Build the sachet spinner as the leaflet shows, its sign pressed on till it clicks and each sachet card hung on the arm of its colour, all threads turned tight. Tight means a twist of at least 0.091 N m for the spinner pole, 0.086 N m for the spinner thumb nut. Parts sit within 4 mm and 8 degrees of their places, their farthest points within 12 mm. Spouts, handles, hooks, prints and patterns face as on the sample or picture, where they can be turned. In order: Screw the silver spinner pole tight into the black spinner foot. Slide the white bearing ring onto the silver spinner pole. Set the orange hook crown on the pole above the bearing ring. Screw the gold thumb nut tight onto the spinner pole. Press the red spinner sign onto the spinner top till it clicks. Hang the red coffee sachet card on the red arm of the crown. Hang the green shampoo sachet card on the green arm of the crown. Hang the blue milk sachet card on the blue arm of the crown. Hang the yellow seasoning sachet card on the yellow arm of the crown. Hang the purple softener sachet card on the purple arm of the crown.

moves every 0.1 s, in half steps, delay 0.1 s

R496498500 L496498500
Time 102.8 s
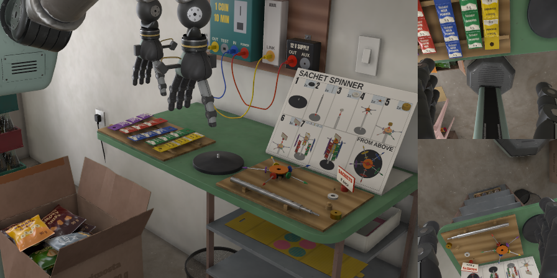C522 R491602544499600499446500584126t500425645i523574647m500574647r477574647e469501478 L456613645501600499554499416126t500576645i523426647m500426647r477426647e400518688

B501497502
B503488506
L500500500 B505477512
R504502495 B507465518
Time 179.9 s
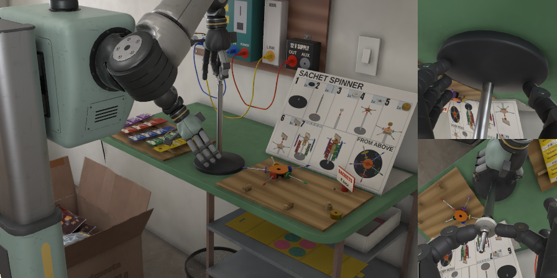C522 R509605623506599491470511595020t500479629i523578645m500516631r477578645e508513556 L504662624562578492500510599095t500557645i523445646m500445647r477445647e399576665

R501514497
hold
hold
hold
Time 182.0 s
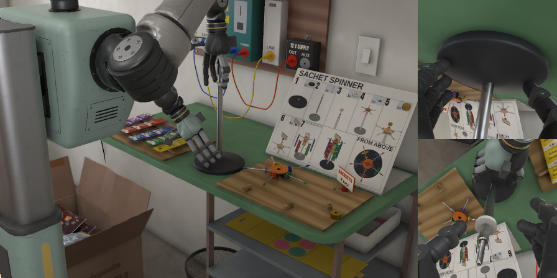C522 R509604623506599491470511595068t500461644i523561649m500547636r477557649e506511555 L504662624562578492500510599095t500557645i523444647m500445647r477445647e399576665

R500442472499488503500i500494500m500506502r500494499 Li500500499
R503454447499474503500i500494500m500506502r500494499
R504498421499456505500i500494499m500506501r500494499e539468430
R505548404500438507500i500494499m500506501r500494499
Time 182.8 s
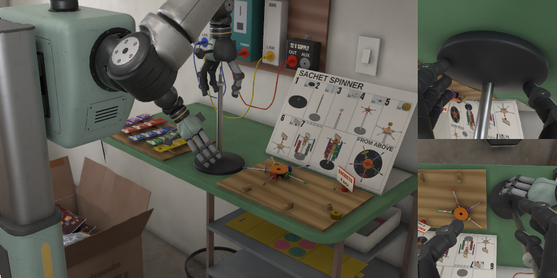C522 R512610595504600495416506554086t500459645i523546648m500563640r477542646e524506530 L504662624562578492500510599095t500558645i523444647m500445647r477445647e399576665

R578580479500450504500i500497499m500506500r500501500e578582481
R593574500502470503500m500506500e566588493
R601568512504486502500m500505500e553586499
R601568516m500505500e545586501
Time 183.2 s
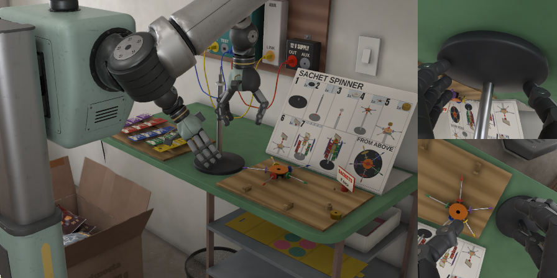C522 R530628592501600497403502525094t500459645i523542647m500571640r477542646e539524527 L504662624562578492500510599095t500557645i523444647m500445647r477445647e399576665

R595568518503500501500m500505500e531578509
R585568517503500501500m500505500e522570513
R563566511m500505499e517566513 Li500500499
R535560507502500499500m500506499
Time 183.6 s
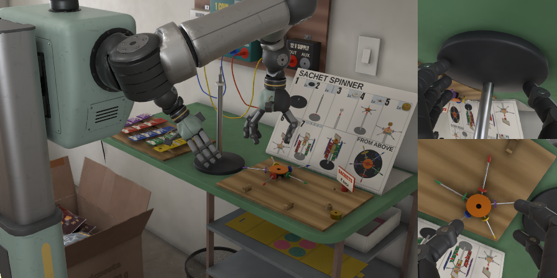C522 R550643596500600499403500524100t500459645i523542647m500577640r477542646e544540529 L504662624562578492500510599095t500557645i523444647m500445647r477445647e399576665

R514542503m500506499
R501524502502500499500m500506499
R498510501m500506498
Rm500506498 Li500500501
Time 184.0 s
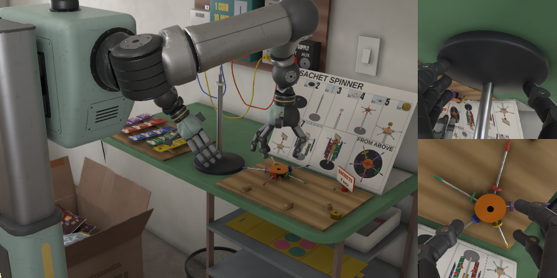C522 R553652596500600500403500524107t500459645i523542647m500584639r477542646e545545530 L504662624562578492500510599095t500557645i523445646m500445647r477445647e399576665

Rm500506497
Rm500506497 Lt500500499
Rm500505497
Rm500505498
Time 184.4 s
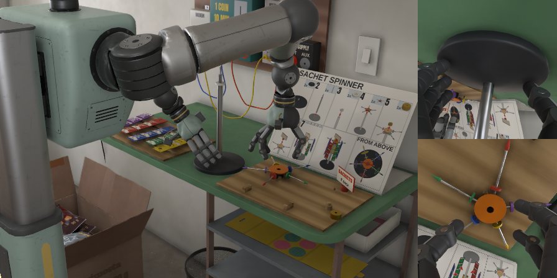C522 R553652596500600500403500524114t500459645i523542647m500591636r477542646e545545530 L504662624562578492500510599095t500558645i523444647m500445647r477445647e399576665

R498498501m500504498
R497498502m500504498 Lt500500501i500501500
Rm500505497
hold
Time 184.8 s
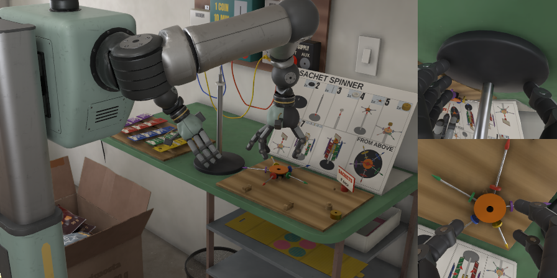C522 R553652597500600500403500524120t500459644i523542647m500597633r477542646e545545531 L504662624562578492500511599095t500558644i523444647m500445647r477445647e399576665

Rm500505497 Lt500499501
Rm500504497
R499506498t500502500 Li500501499
R499516498
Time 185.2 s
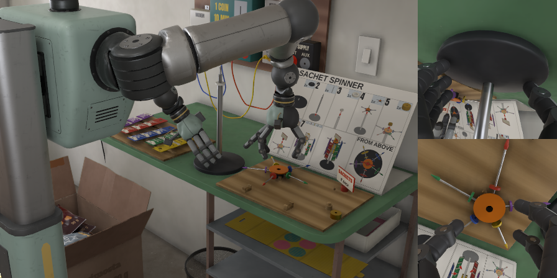C522 R553652597500600500403500524126t500460644i523542647m500603628r477542646e545545531 L504662624562578492500510599095t500557645i523444647m500445647r477445647e399576665

R502530499t500503499m500501499
R502546499
R502552499 Li500499501
R500542500e502540508
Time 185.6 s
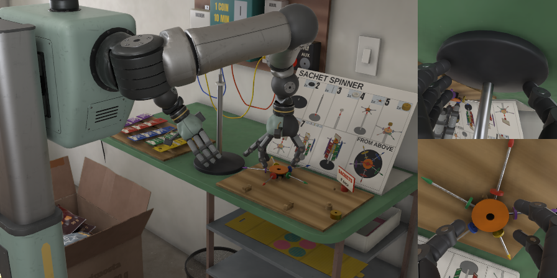C522 R553661596500600500403500524124t500462644i523542647m500604628r477542646e545551533 L504662624562578492500510599095t500557645i523445646m500445647r477445647e399576665

R499528498e504536500
R499516498e501518502
R499510498e499512505
Re499504503
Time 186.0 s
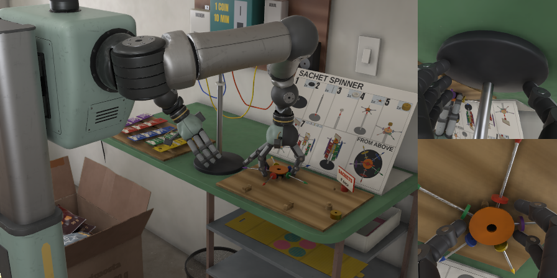C522 R553666596500600500403500524124t500463644i523542647m500604627r477542646e546556533 L504662624562578492500510599095t500557645i523444647m500445647r477445647e399576665

hold
hold
hold
Rt500506500i500494500r500495500
hold
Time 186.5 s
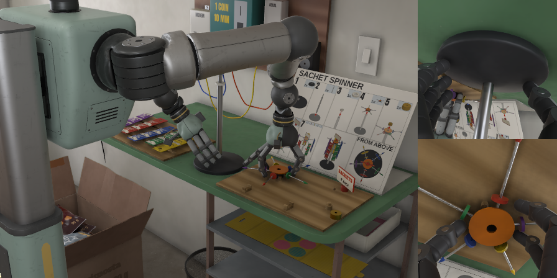C522 R553666596500600500403500524124t500463644i523542647m500604627r477542646e546556532 L504662624562578492500510599095t500557645i523444647m500445647r477445647e399576665

Rt500506500
Rt500506500i500495500r500496500 Li500501499
Rt500506500i500495500r500496500
Rt500506500r500496500
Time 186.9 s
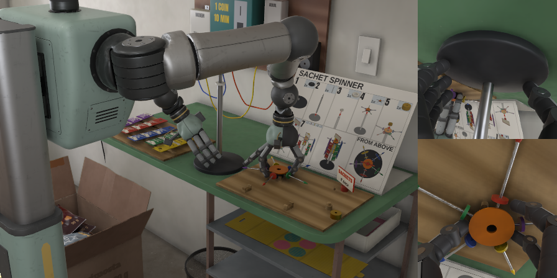C522 R553666596500600500403500524117t500469644i523536647m500604627r477537646e546556532 L504662624562578492500510599095t500557645i523445646m500445647r477445647e399576665

Rt500505500i500496500r500496500
Rt500505500i500496500r500496500 Li500499501
Rt500505500i500496500r500496500
Ri500496500r500496500
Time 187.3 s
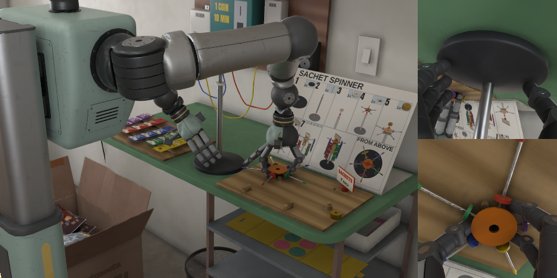C522 R553666596500600500403500524112t500475644i523531647m500604627r477532646e546556532 L504662624562578492500510599095t500557645i523444646m500445647r477445647e399576665

Ri500496500r500496500
Rt500503500i500496500
Rt500504500i500496500
R500494500t500504501i500495499
R500488500i500495499
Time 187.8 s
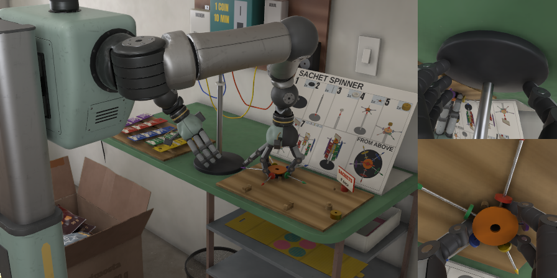C522 R553666596500600500403500524110t500477645i523527647m500604627r477530647e546556532 L504662624562578492500510599095t500557645i523444647m500445647r477445647e399576665

R497480499t500504500i500494499 Li500500499
R497476499
R500478500 Lt500500501
R500478500
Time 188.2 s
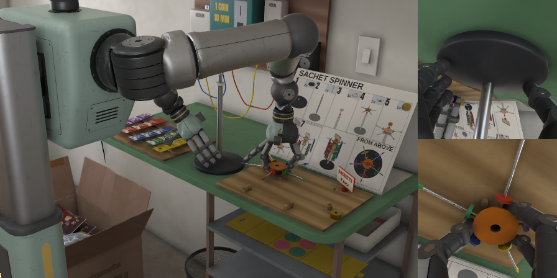C522 R553662596500600500403500524109t500477646i523525647m500604627r477530647e546553531 L504662624562578492500510599095t500557645i523445646m500445647r477445647e399576665

R497468499
R497454499 Li500500501
R497442499500502500500
R495434499500506500500
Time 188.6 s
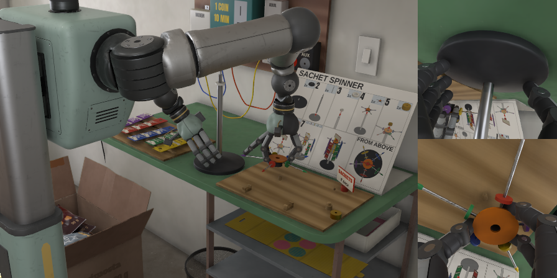C522 R553654596500600500403500524109t500477646i523525647m500604627r477530647e546548529 L504662624562578492500510599095t500558645i523444646m500445647r477445647e399576665

R485416498500514500500
R474404495500526500500e493450485
R458398492500536500500e486432485
R444396489498542501500e477420486 Lt500499500
